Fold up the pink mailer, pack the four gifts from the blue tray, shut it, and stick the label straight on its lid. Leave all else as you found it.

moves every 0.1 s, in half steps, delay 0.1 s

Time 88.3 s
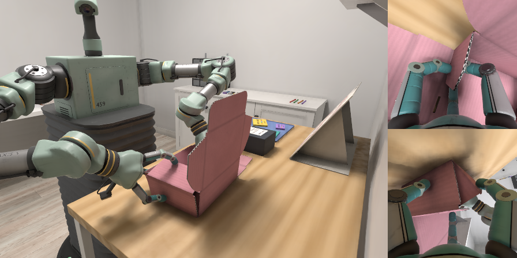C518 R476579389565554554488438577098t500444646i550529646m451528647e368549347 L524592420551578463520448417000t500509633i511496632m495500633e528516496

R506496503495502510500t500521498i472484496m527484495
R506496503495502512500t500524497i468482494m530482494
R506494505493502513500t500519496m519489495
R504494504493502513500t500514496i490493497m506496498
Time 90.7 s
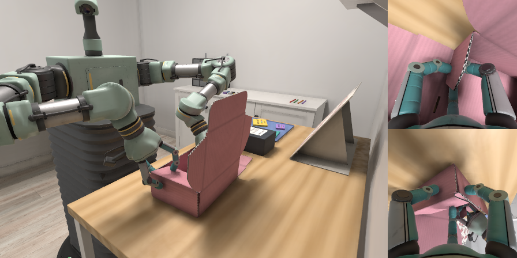C518 R477578391540590520513473595054t500463643i530517642m472517642e392529345 L524592420551578463520448417000t500509633i511496632m495500633e528516496

R510502497516494504500t500499502i501501503m499501502
R512502497520492504500t500498502m498501502
R514504497521492506500
R515504495522490504500
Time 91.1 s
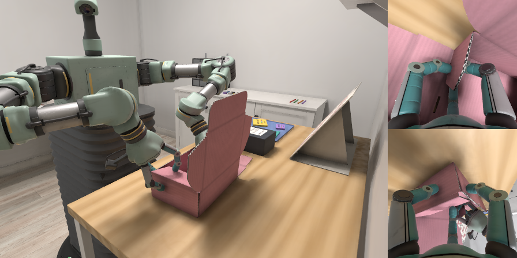C518 R478579390537588530510464593059t500461645i534519645m470518643e392531345 L524592420551578463520448417000t500509633i511496632m495500633e528516496

R512504497518492504500i497499500
Ri496499500m500499501
Rt500501501e504498500
Ri494498499
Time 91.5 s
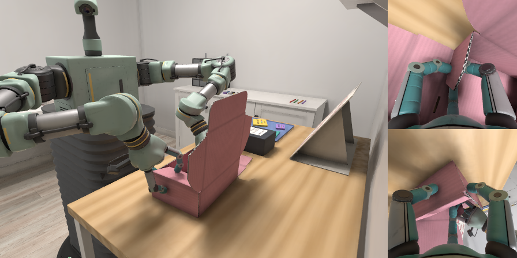C518 R479579390533586539508456589061t500460645i535519646m470518644e393533346 L524592420551578463520448417000t500509633i511496632m496500633e528516496

hold
Rt500502500i493497498
Rt500502500
Ri492497498
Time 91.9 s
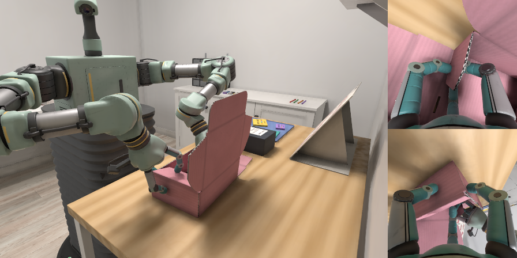C518 R479579390533586539508456590060t500460646i534519646m470518644e393532346 L524592420551578463520448417000t500509633i511496632m495500633e528516496

hold
R504500504498500502500t500504499i493497498m502498499
R501500506492502503500t500512497i484491495m512492495
R499500508485504505500t500520494i475485490m521487490
R495498510481504506500m518489492
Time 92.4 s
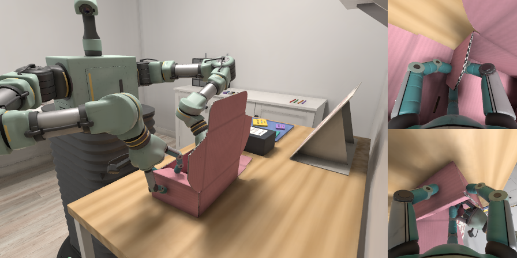C518 R479579390532587536509459591054t500462645i532519645m475515642e394531346 L524592420551578463520448417000t500509633i511496632m495500633e528516496

R495498510481504506500t500519493i477485489m509494495
R497496508481506506500t500511496i487489494m495502503
R497496508481506506500t500507497i492491495m490505504
R497496508479506508500i495491497m490506505
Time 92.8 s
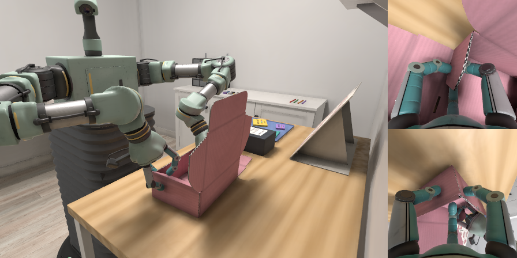C518 R477580390530592525514470594040t500467643i525517643m483511639e396527346 L524592420551578463520448417000t500509633i511496632m495501633e528516496

R495498508479506510500t500511496i490488494m502498499
R495500508481508512500t500513495i488488493m511493494
R495502506484510516500t500513494m514491492
R497504506486512519500t500512494i490491493m509494494
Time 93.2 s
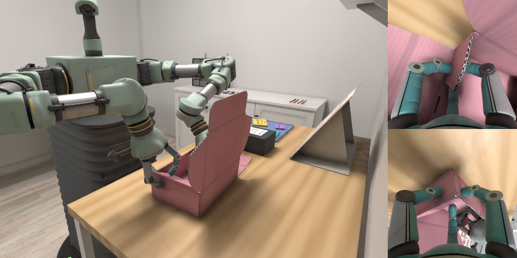C518 R476580391526596514518481596038t500469642i523512641m480512640e400524347 L524592420551578463520448417000t500509633i511496632m495501633e528516496

R495508506486508521500t500515488i488490482m505496487
R493514507489498525500t500514483m502498490
R491518509492490523500t500515484i488490484m503497493
R489516507495490512500t500515486i488492490
